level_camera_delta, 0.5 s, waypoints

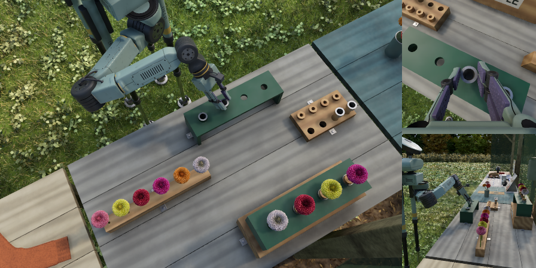R 27 1058 543, 48 81 -33, -57 0 -82, 34. Base. Camera 1212, -5 93 36, 100 5 0

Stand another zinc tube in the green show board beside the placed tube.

R500526500500500500490
